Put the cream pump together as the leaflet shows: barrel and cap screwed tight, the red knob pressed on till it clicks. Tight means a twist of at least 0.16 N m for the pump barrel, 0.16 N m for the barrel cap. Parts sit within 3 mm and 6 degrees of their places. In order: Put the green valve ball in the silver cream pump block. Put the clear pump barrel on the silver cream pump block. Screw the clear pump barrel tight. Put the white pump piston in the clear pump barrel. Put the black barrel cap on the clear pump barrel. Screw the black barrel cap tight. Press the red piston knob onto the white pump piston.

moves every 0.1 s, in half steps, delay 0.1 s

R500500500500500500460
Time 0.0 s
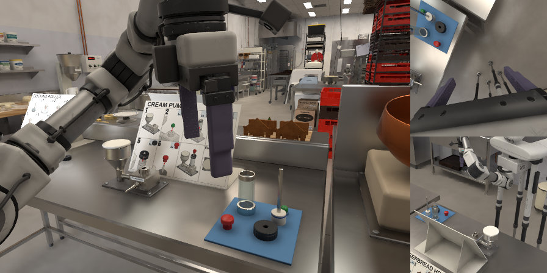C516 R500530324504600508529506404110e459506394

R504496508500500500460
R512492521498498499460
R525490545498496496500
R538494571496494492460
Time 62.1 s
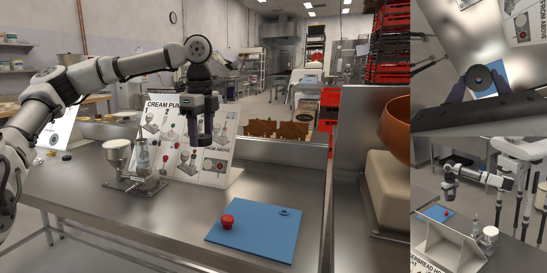C516 R495553416501600499555500584056e408516413

R421458562500476500500e439488486
R417462564500476500500
R416468566502476501500
R415476567500476503500
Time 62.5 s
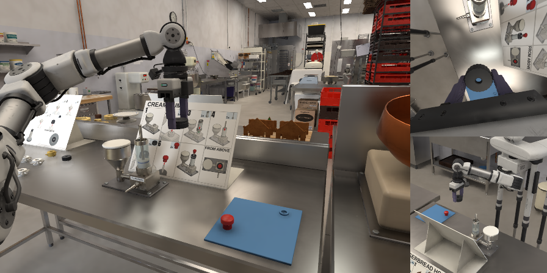C516 R479544429501600499540500592056e395514411

R415484567499478502500
R413492570500478500500
R416500570500478500500e454514489
R419510565500482500500
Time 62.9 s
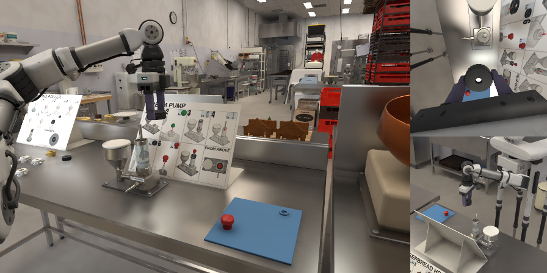C516 R461541443501600499525501597056e385513407

R428518559502484501500
R445520542502490501500
R466518527
R483512513500498500500
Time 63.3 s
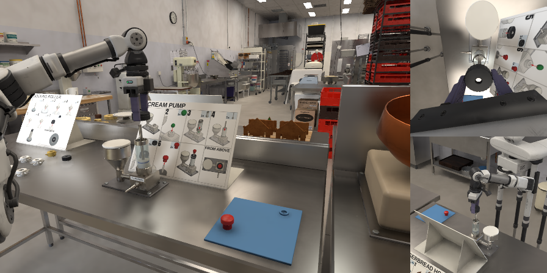C516 R448545454501600500516500599056e377517405

hold
hold
hold
hold
R503514500
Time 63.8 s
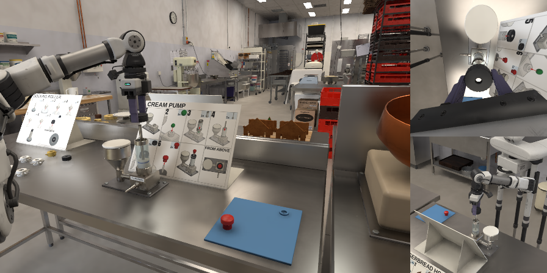C516 R447546454501600499515500599056e376517405

R501528498500500503500
R500544500
R500552500
R500558500
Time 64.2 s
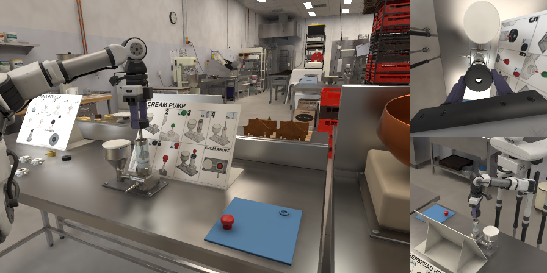C516 R447552454499600500515500599056e375519406

R500554500
R500542500
R500528500501508498500
R500514500498546499500
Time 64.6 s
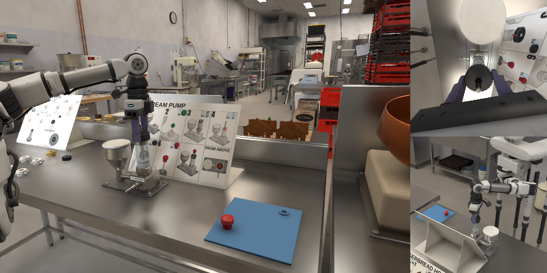C516 R447562454499600500515500599056e373523407

R500506500498588499500e499512504
R502504501500614500500e499506502
R502504501498620499500
R502504501498620499500e502502501
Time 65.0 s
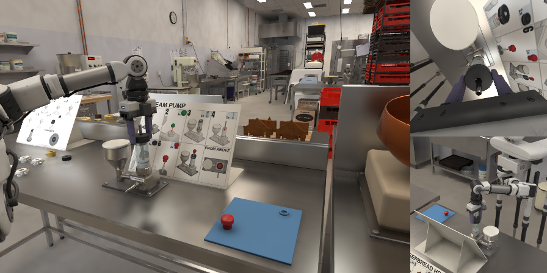C516 R447563454500600500568500573056e372525407

R502504501500620500500e501494498
R502504501500620500500
R502504501500620500500e500506503
R502504501500620500500e502498501
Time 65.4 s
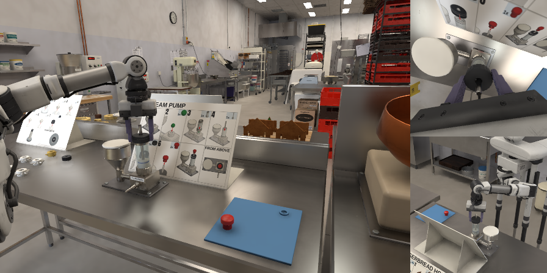C516 R447563454500600500600500499056e372526407

R502504501500620500500
R503504500500620500500e502500501
R503504500499620502500e503496500
R503504500499620502500
